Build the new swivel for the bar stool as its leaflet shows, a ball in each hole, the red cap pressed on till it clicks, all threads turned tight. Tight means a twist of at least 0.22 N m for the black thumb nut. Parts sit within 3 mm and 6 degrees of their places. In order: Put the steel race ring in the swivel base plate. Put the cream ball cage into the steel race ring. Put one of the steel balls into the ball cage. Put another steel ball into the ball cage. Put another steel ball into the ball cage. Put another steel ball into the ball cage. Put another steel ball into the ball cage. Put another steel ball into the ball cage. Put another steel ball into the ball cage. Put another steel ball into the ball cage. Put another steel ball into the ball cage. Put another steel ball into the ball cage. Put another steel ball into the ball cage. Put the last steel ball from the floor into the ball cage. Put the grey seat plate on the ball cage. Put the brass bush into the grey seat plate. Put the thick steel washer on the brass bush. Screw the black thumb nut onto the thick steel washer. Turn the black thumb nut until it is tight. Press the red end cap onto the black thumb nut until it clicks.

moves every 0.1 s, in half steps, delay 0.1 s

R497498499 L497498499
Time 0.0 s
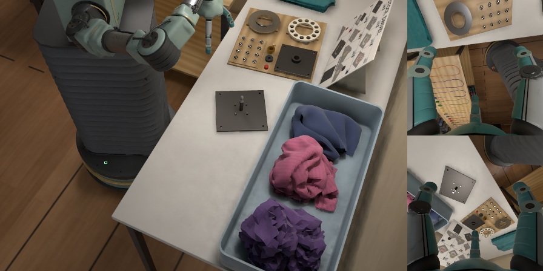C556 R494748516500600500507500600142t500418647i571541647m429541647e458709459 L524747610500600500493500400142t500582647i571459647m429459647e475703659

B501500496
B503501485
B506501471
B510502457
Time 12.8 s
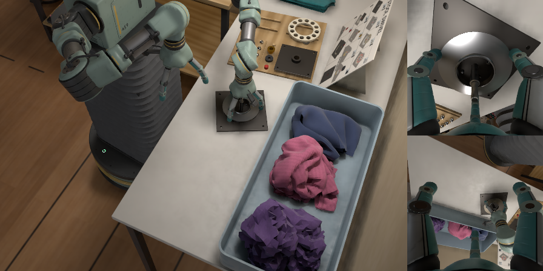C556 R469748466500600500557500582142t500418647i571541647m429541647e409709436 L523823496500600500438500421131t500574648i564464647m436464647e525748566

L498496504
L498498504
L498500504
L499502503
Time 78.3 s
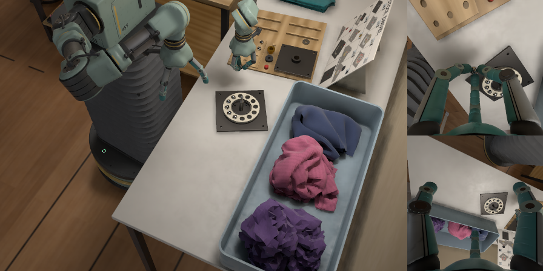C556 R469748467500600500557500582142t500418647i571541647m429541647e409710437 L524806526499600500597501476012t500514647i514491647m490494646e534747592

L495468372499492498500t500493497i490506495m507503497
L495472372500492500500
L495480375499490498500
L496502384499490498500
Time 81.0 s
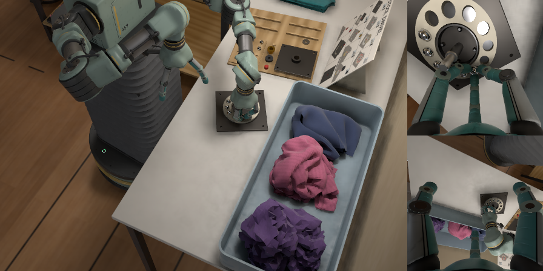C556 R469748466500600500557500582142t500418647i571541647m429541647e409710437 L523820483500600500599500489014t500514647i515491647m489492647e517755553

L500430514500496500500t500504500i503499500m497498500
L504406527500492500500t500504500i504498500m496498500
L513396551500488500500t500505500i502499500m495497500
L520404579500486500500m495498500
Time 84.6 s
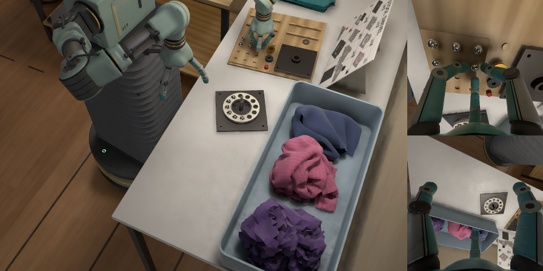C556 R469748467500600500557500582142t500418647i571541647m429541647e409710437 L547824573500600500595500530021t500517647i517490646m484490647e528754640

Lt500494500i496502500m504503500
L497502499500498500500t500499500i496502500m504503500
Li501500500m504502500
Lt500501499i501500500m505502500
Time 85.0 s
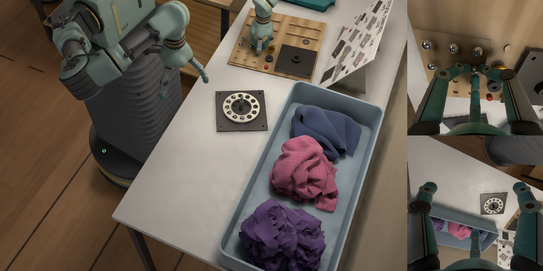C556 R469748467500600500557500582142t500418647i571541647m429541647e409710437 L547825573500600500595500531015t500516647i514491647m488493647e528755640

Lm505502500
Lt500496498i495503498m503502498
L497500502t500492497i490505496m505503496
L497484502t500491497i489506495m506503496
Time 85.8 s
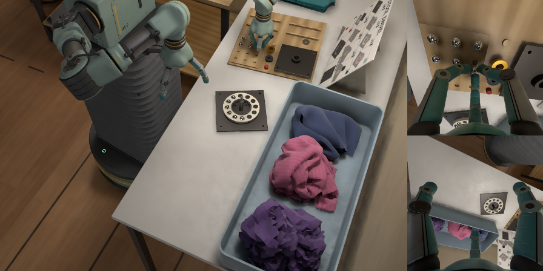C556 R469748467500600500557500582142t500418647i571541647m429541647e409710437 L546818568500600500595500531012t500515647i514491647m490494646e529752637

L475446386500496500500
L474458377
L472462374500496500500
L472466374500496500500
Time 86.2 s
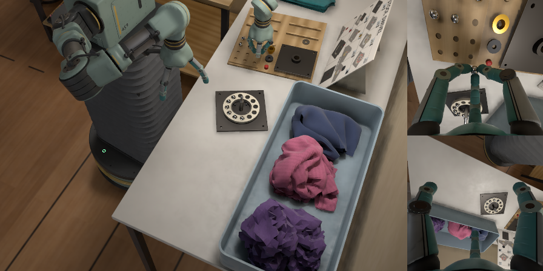C556 R470748467500600500557500582142t500418647i571541647m429541647e409710437 L542810548499600500594501533012t500515647i514491647m490494646e534750618

L471466372499496498500
L471468372499496498500
L472468374499496498500
L472468374500496500500
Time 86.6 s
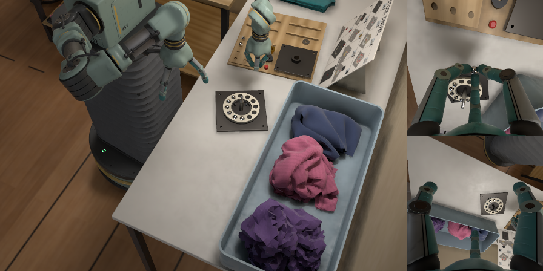C556 R469748467500600500557500582142t500418647i571541647m429541647e409710437 L538805525500600500593500535012t500515647i514491647m490494646e534747596

L472468374500496500500
L472470374500496500500
L473478375499496498500i492508495
L475502382499496498500
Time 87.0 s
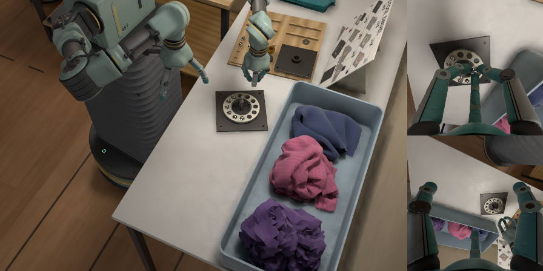C556 R469748467500600500557500582142t500418647i571541647m429541647e409709437 L533800502499600501593500538012t500515647i514491647m490494646e529744573

L476530393
L481564419499496498500
L487586446
L494586473
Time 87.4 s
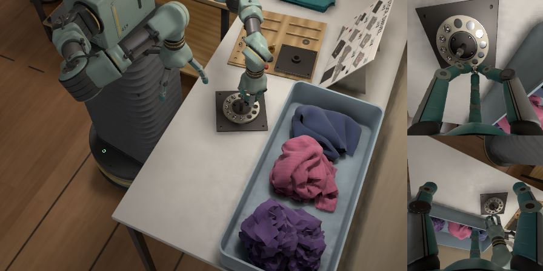C556 R469748466500600500557500582142t500418647i571541647m429541647e409710437 L530809486500600501592500540012t500515647i514492647m490494646e520749556

L497572492497498499500
L498548501
L499530503
L499514503
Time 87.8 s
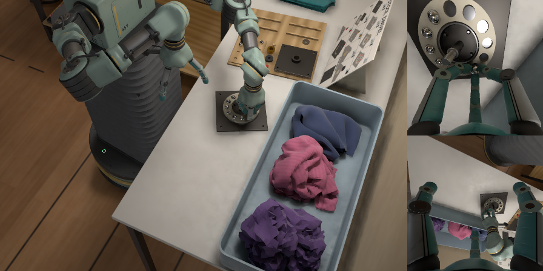C556 R469748467500600500557500582142t500418647i571541647m429541647e409710437 L530820484500600500591500541012t500515647i514492647m490494646e518756554

hold
hold
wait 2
Lt501493497m505503498
L499498506
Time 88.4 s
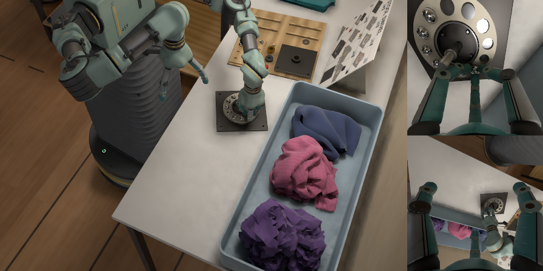C556 R469748466500600500557500582142t500418647i571541647m429541647e409710437 L530821484500600500591500541012t500515647i514492647m490494646e518756554

L500498507
hold
hold
hold
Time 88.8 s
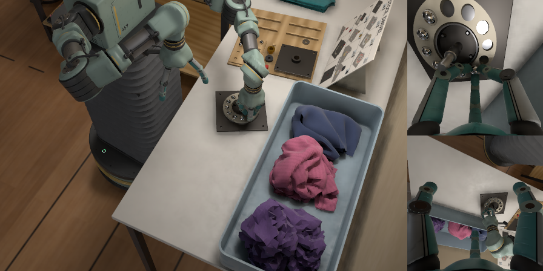C556 R469748466500600500557500582142t500418647i571541647m429541647e409710437 L530821485500600500591500541012t500515647i514492647m490494646e518756555

L498496504t501494497i493507496m504502498
L498492504t500497499i497503498m502501499
L498478504t500501500i501500500m499500500
L499460506t500502500i502499500m498499500
L499430513500502500500t500503500i502499500m497498500
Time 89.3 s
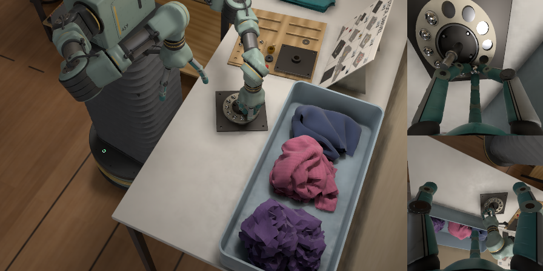C556 R469748466500600500557500582142t500418647i571541647m429541647e409710437 L530819485500600500591500541015t500516647i516491647m489494647e519755555

L501406526500504500500t500504500i503498500m496498500
L503396551500506500500t500504500m493496500e532446546
L505404579500506500500i502499500
L509428605501508502500
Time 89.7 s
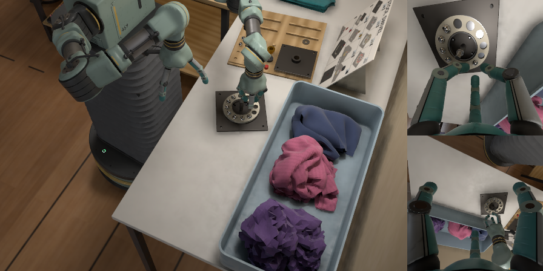C556 R469748466500600500557500582142t500418647i571541647m429541647e409709437 L530802492501600500593500538024t500520647i518489647m484491646e524745563

L510452621501508502500
L510472631501508502500
L509482634501508502500
L510490636501508502500
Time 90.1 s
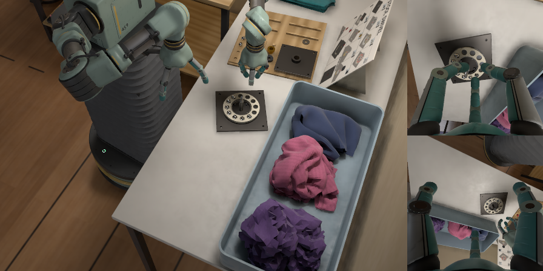C556 R469748467500600500557500582142t500418647i571541647m429541647e409710437 L532796514500600500594500533026t500521647i519489647m482490647e532742584

L511496633501508502500
L510510631500506500500
L509524630500506500500
L509538627501508502500
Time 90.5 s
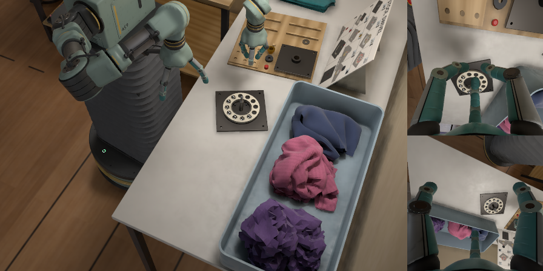C556 R469748467500600500557500582142t500418647i571541647m429541647e409709437 L534797534500600499595500530026t500521647i519489647m482490647e535742602

L509542627503508501500
L510546624503508501500
L509548623502508499500
L508554618500508500500
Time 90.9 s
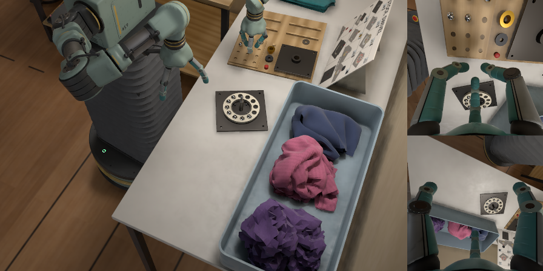C556 R469748467500600500557500582142t500418647i571541647m429541647e409710437 L536806559500600500597500525026t500521647i519489647m482490647e532747629

L508558611500506500500
L505560589500506500500
L504558563
L501548533
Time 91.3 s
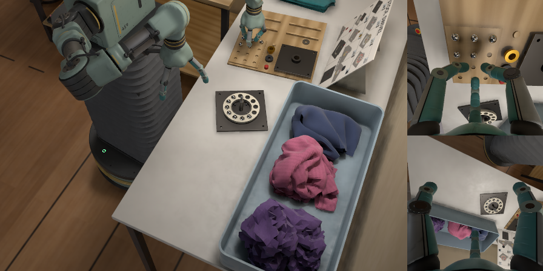C556 R469748467500600500557500582142t500418647i571541647m429541647e409710437 L538816575500600500598500521026t500521647i519489647m482490647e526751645

L499536513
L497520502
hold
hold
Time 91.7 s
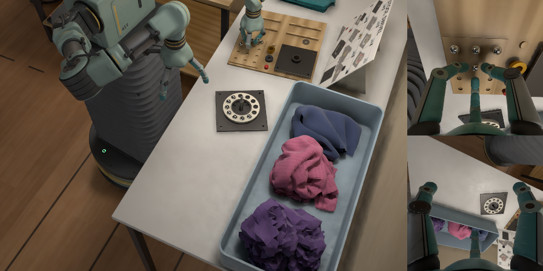C556 R470748467500600500557500582142t500418647i571541647m429541647e409710437 L538822577500600500598500521026t500521647i519489647m482490647e525753646

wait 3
L499496498
L498496497
L498496497
hold
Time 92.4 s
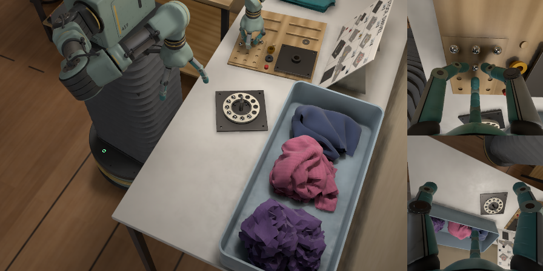C556 R469748467500600500557500582142t500418647i571541647m429541647e409710437 L538822577500600500598500521026t500521647i519489647m482490647e525753646

hold
hold
L497514499t500494500i495503500m504502500
L498530501
L498530501t500494500i495503500m504502500
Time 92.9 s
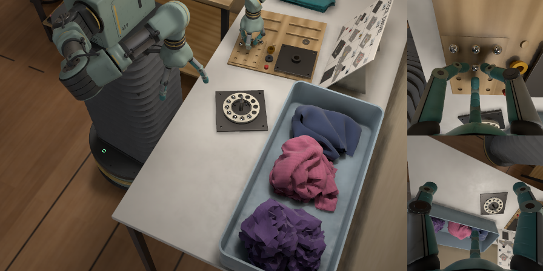C556 R469748467500600500557500582142t500418647i571541647m429541647e409709437 L538824577500600500598500521020t500517647i516491647m484491647e525754645

Lt500494500i495503500m504503500
Lt500499500i499501500m504503500
Lm504503500
Lt500500499m505502500
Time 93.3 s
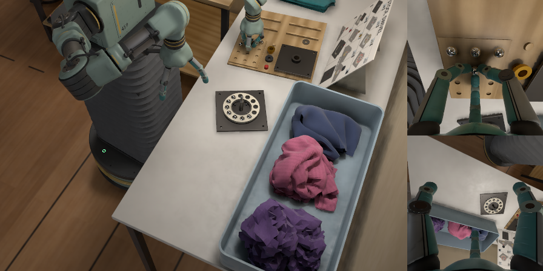C556 R469748467500600500557500582142t500418647i571541647m429541647e409710437 L538825577500600500598500521015t500515648i514492647m487493647e525755645

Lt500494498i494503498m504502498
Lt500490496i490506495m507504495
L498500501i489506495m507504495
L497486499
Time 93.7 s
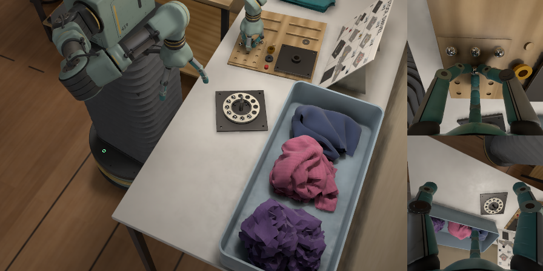C556 R469748467500600500557500582142t500418647i571541647m429541647e409710437 L538826577500600500598500521013t500514647i514492647m488494646e525755645

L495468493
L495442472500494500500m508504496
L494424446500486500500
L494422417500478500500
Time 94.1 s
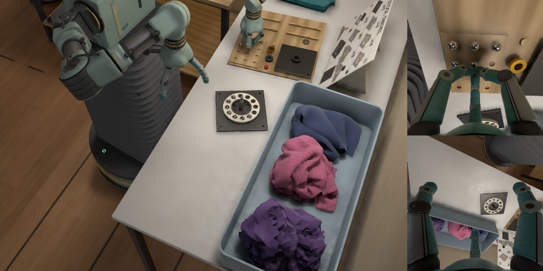C556 R469748467500600500557500582142t500418647i571541647m429541647e409709437 L538818573500600500597500524000t500508645i507496644m493496644e527752642

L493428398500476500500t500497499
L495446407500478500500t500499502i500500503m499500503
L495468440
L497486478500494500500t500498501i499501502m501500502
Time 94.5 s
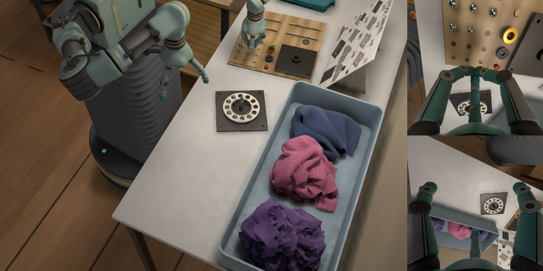C556 R470748466500600500557500582142t500418647i571541647m429541647e409709437 L537808557500600500593500536001t500508646i508495647m492495646e532750628

Lt500496500i496503500m504502500
Lm505503500
L498494501t500499499i499501499m501501499
L497480499t500504499i503499499m497498499
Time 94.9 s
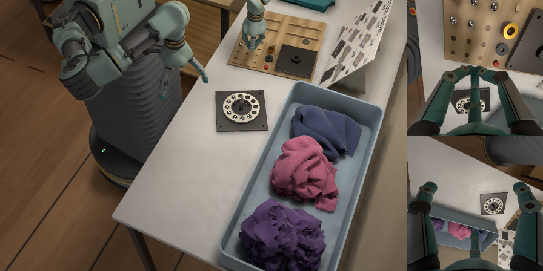C556 R469748467500600500557500582142t500418647i571541647m429541647e409709437 L537808557500600500593500537000t500507648i507496648m493496648e532749627

L497464499t500510499i508496499m492495499
L498448504500504500500t500512499i511494499m489494499
L497452514500506500500t500510500m491495500
L499476530500510500500
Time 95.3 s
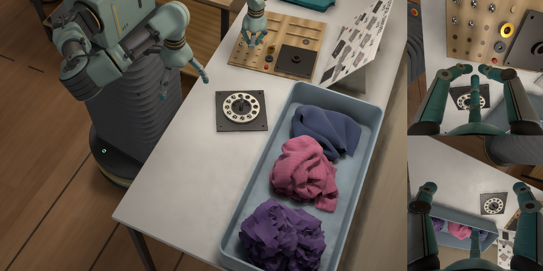C556 R469748467500600500557500582142t500418647i571541647m429541647e409709437 L537801557500600500594500535021t500519646i516491646m484491646e532745628

L501510548500512500500
L500542568500514500500
L501558579500514500500
L501564579500516500500
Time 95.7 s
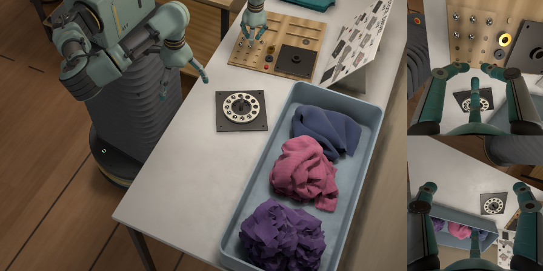C556 R469748467500600500557500582142t500418647i571541647m429541647e409710437 L538806568500600500596500528026t500521647i518490646m482490646e529747638

L500560568500514500500
L499562544500510500500
L499560523500506500500
L497548507
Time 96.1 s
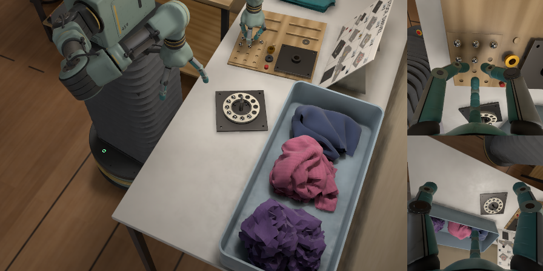C556 R469748467500600500557500582142t500418647i571541647m429541647e409710437 L538817577500600500598500521026t500521647i518490646m482490646e525752646

L498532501
hold
hold
hold
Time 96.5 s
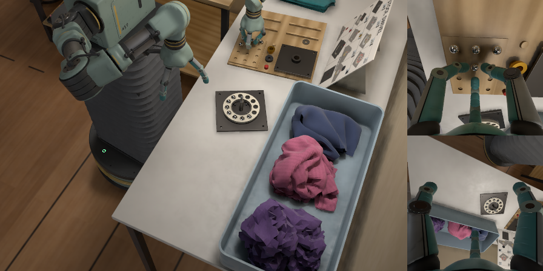C556 R470748467500600500557500582142t500418647i571541647m429541647e409710437 L538822577500600500598500521026t500521647i518490646m482490646e525754646

L497508499
L497516499
L497522499
L498518501
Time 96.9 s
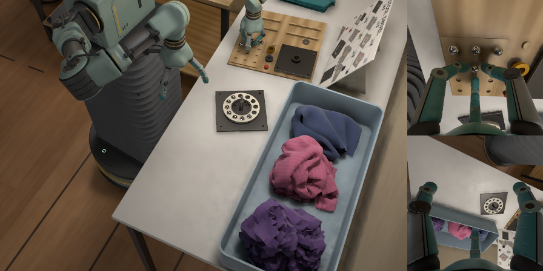C556 R469748467500600500557500582142t500418647i571541647m429541647e409710437 L538824577500600500598500521026t500521647i518490646m482489646e525755646

L498510501
L498504501
hold
hold
Lt500501500
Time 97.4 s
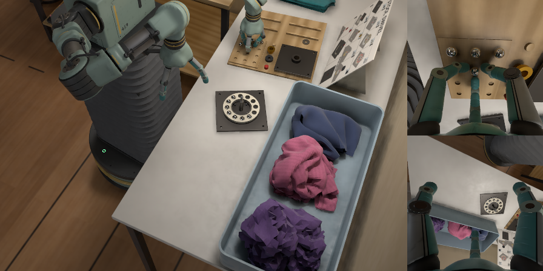C556 R469748467500600500557500582142t500418647i571541647m429541647e409710437 L538826577500600500598500521025t500521646i518490646m482490646e525756646

Lt500496500i497502500m503502500
Li496502500m504502500
Lt500495500
Lt500495500i496502500m504502500
Lt500495500i496502500m504502500
Lt500495500i496502500m504503500
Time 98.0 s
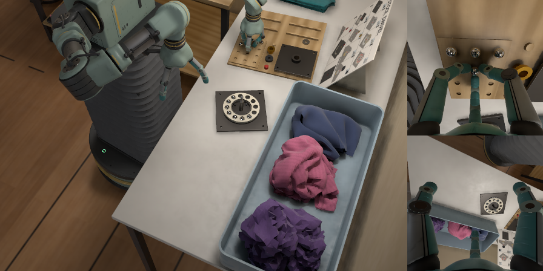C556 R469748467500600500557500582142t500418647i571541647m429541647e409710437 L538826577500600500598500521016t500515647i515492647m486492647e525756646

Lt500501500i501500500m502501500
Lt500497498i496503498m504503498
Lt500493496i491505495m508505495
hold
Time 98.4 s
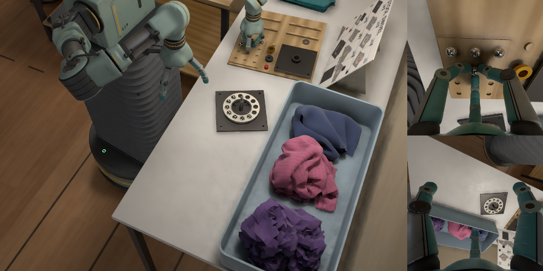C556 R469748467500600500557500582142t500418647i571541647m429541647e409710437 L538826577500600500598500520014t500515646i514492646m488493647e525756646

L496498501m507504496
L497484499
L497466495
L496440473502494499500
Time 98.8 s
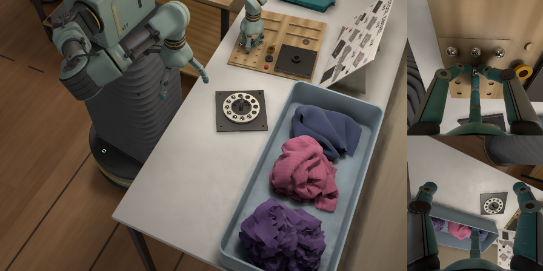C556 R470748467500600500557500582142t500418647i571541647m429541647e409710437 L538824577500600500598500521013t500514646i513492646m488493646e525755645

L494424446502486499500
L493422415500480500500
L493430398500476500500
L493438386500474500500
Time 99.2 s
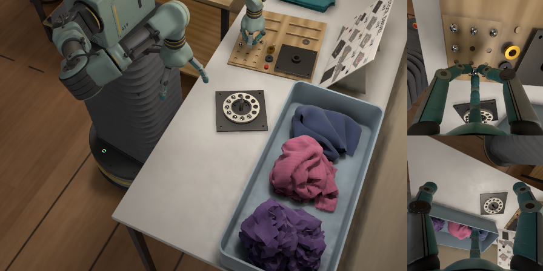C556 R469748467500600500557500582142t500418647i571541647m429541647e409709437 L537811564500600500595500531013t500514646i513492646m488493646e530751634

L492444382500472500500
L494446381499472498500
L493450379499472498500
L491460377499474498500
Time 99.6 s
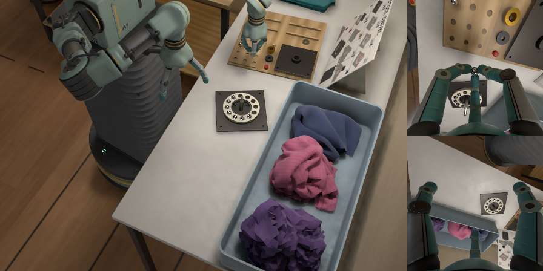C556 R469748467500600500557500582142t500418647i571541647m429541647e409709437 L537802543500600500589500546013t500514646i513492646m488493646e535748614

L490472376500474500500
L492486375500472500500
L494496374500472500500
L494506374499472498500
